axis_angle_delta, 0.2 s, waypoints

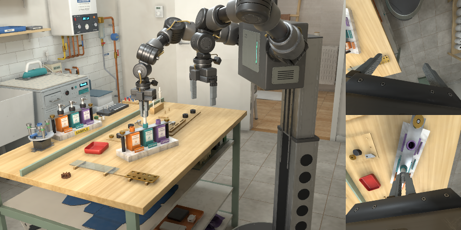R 618 -70 180, 1 0 -100, -86 52 -1, 11. L 420 292 335, 0 0 -100, -39 92 0, 110. Base. Camera 730 1624 709, -14 -94 -30, -99 15 -3

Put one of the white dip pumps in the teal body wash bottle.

right position: 0.0 0.0 -0.5; gripper: 0.8
left position: 0.0 0.0 0.0
